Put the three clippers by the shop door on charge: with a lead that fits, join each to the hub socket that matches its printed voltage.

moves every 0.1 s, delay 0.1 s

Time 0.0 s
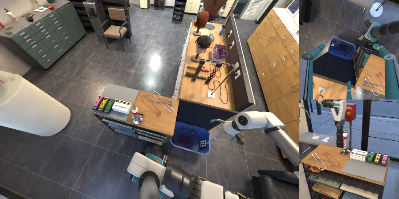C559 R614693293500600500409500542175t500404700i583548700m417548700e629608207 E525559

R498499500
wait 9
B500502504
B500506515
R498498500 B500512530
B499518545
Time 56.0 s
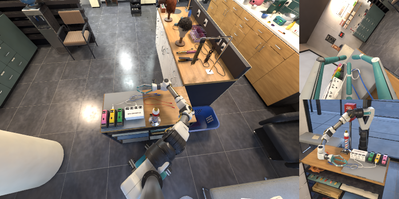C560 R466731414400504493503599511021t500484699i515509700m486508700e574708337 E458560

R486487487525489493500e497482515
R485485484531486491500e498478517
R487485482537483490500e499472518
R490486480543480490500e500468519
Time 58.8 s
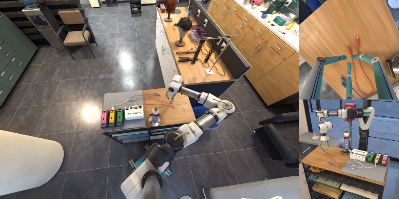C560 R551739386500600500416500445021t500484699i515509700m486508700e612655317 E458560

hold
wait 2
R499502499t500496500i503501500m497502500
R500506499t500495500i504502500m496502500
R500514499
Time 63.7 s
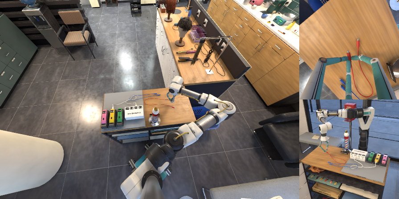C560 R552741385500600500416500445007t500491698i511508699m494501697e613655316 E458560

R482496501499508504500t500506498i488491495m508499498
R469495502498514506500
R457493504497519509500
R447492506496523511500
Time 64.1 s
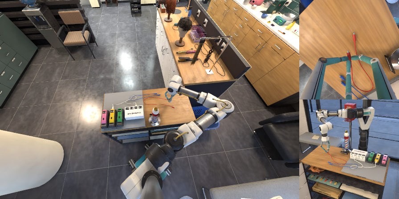C560 R543740386493600498410493458006t500491698i511508699m494501697e610655321 E458560

R442491507495526512500
R439491508493527512500
R440491508492527512500t500507498i487491495m509498497
R440491508491527512500
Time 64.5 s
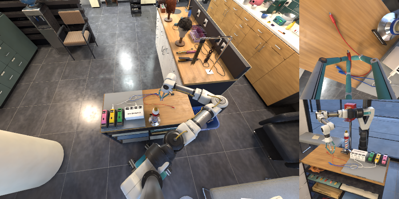C560 R521737389479598495403478489006t500491698i511508699m494501697e604656330 E458560

R442492506490527512500
R444492503489527512500i486490494
R446494500488526511500
R447495497487525511500
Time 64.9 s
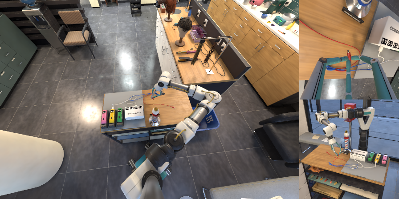C560 R501734391464593492409466523006t500491698i511508699m494501697e597656337 E458560

R449499492488523510500
R452505488489521508500
R458512482492517506500
R465517478495512504500
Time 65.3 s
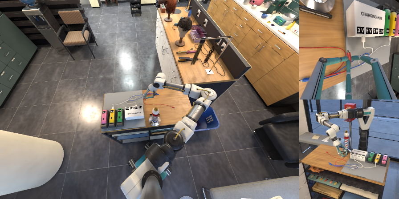C560 R483736387453588491422463550006t500491698i511508699m494501697e592657342 E458560

R472519476498508502500
R480517477500505501500
R488512481500503501500
R494507486
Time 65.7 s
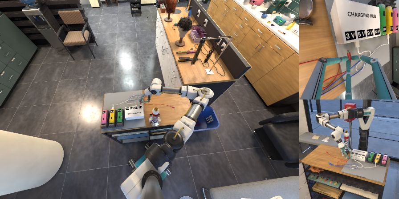C560 R475742380450587493427463557006t500491698i511508699m494501697e590658344 E458560

R498503491
Ri487490494m509499496
hold
hold
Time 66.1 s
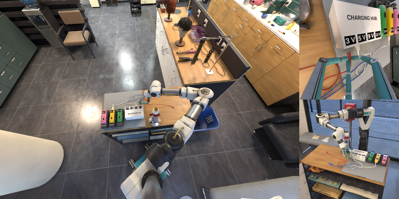C560 R474743378450586493427462557006t500491698i511508699m495501697e591658344 E458560

hold
hold
R500499497500499499500
R500500495499498499500m508500497
R500500493499497499500
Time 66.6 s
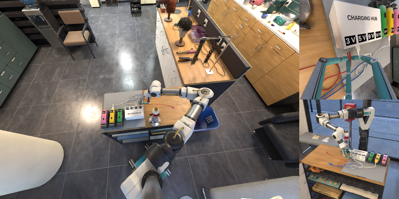C560 R474743378451587492426463557006t500491698i511508699m495501696e590658344 E458560

R501500492
R501500492499498499500
R501500492
R500499493
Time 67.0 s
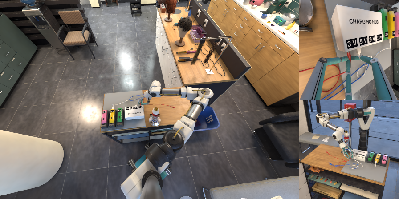C560 R475744376451587490425464556006t500491698i511508699m494501696e590658344 E458560

R500499494
hold
Ri488488494m510500497
hold
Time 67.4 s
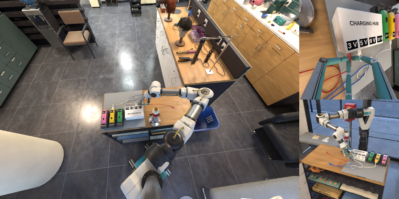C560 R475744375452587490425465555006t500492698i510509699m494501696e591658344 E458560

hold
R500499496t500511495i480483490m517496494
R500499495498499500500t500515493i475480487m522492491
R500499494497498500500i474480486m523492490
R499499492495497500500
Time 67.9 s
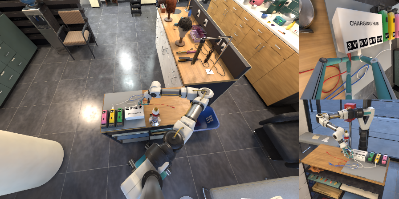C560 R475744374452587489425465555004t500494697i509509699m494501697e590658344 E458560

R499499491495497499500t500512495i477480487m523493490
R499499490494497499500t500507498i483482491m517497494
R499498489495497499500t500506498i484483491m516498494
R499498488495497499500m518496493
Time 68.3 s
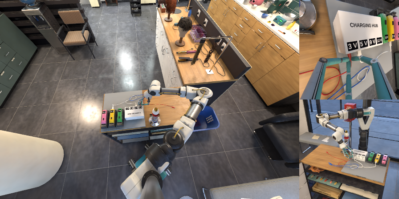C560 R475744373453586483423468555004t500495696i508509699m493502697e589658344 E458560

R499499488496497499500t500502499i489485494m515498494
R498499490t500504499i489489495m512495495
Rt500505498i488488494m514494494
Rt500506498i487487494m517492494
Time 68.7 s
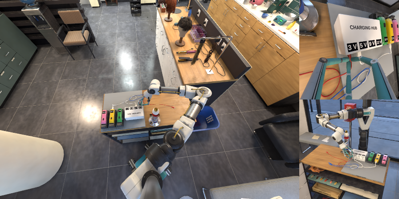C560 R475743371453586479421471554006t500494696i506509698m490504698e587658345 E458560

Rt500508497i486486493m519491492
Ri484485492m520491491
R499500493t500510496i483484491m522490490
R499500495t500511496i482484491m523489490
R499500497t500512495i481483490m524488489
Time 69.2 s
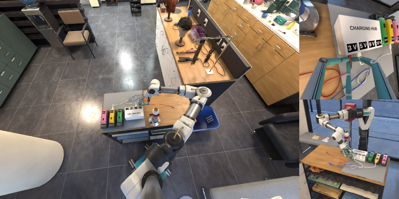C560 R475743372454586479421471554006t500495696i506509698m489504699e587658345 E458560

R499500498t500513495i479482489m526488488
R500500499
hold
hold
